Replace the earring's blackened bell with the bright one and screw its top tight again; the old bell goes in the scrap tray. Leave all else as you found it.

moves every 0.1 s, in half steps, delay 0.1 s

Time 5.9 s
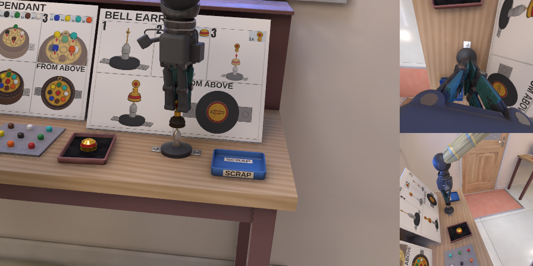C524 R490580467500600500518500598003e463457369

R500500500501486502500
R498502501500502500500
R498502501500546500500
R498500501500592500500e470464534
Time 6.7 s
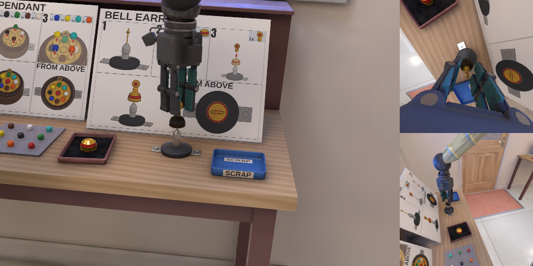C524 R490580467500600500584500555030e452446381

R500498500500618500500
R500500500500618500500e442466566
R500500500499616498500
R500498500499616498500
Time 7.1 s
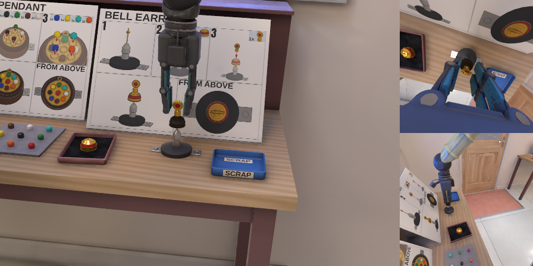C524 R490580467500600501595501469030e439438396

R500496500500618500500
R500498500500618500500
R500500500502616499500
R498500501500608500470e449496567
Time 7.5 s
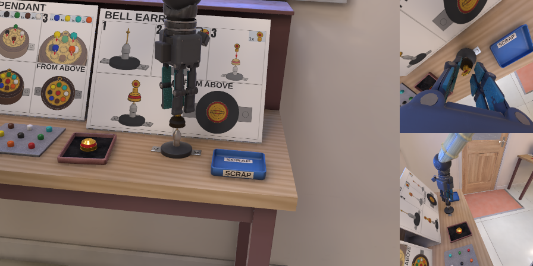C524 R490580466500600500535500406030e426434413

R500498500500570500500
R502500499500522500500
R500502500500458500500
R500502500500408500500
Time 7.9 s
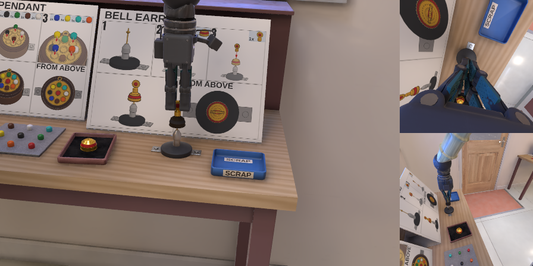C524 R490580466500600500498500400003e424434416

R500502500500386500500
R500502500500382500500
R500502500500382500500
R500502500498382501500
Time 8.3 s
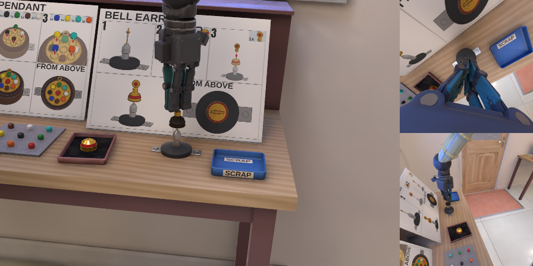C524 R490579467501600500573500431003e436436401

R500502500499382503500
R500502500501382502500
R499502498501382502500e565542421
R500504500500382500500
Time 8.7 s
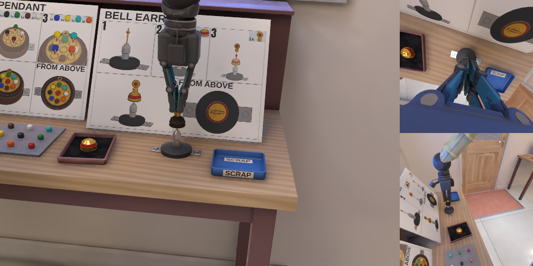C524 R490579467500600500599500512003e449443385

R500504500501382502500
R500504500501382502500
R500504500501382502500e553556438
R500504500501390502500
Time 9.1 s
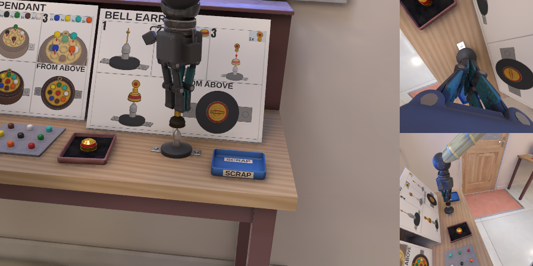C524 R490579467500600499554500584003e460453372

R500504500501424502500
R500504500501462502500
R500504500500484500500
hold
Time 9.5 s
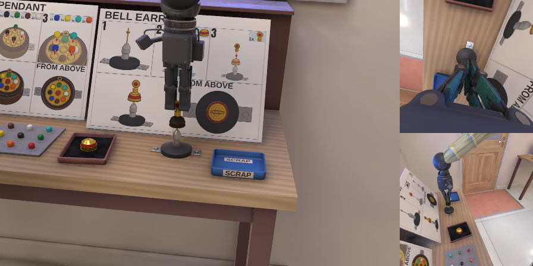C524 R490579467500600500510500600003e463458368

hold
R500500500500500500500
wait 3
R500502500500498500524
R500504500500504500500
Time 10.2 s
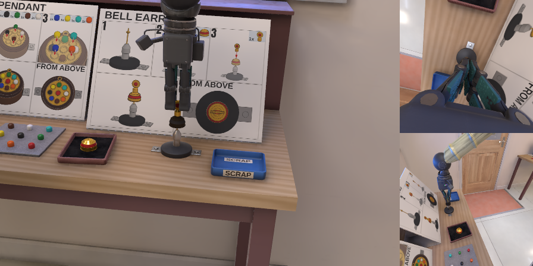C524 R490579467500600500508500600004e464458368

R500504500500546500500
R498500501500592500500
R498496501500614500500
R498498501500618500500e453452552
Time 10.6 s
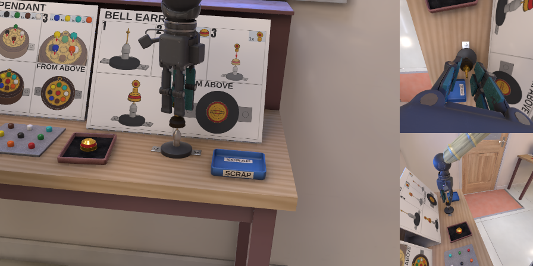C524 R490580467500600500561500579030e457450375

R502498499500618500500
R502498499500618500500
R499498503499616498500
R498498501499616498500
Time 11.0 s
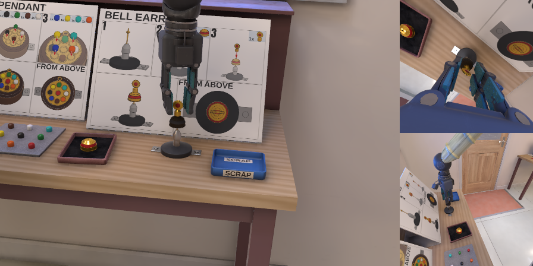C524 R490580467500600500600500502030e446441389

R500498500500618500500
R500498500502618499500e445476567
R500500500502616499500
R500500500500616500500
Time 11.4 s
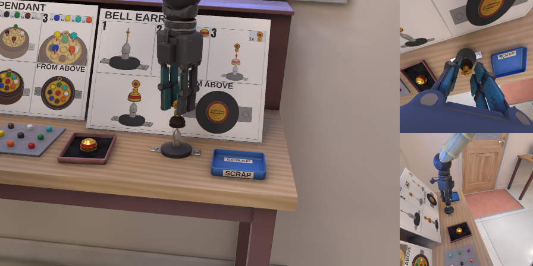C524 R490580466500600501564500423030e433435404

R500498500500616500500
R500498500500610500470
R500500500500572500500
R500500500500520500500
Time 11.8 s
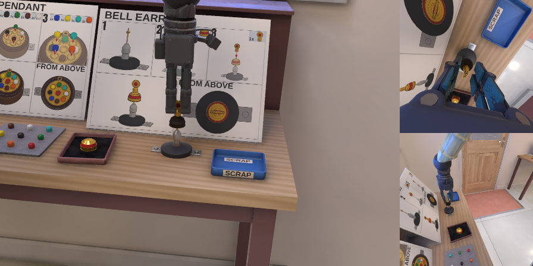C524 R490580467500600500494500400016e422434418

R499500498500458500500
R500500500500408500500
R500500500498388501500
R500500500498384501500
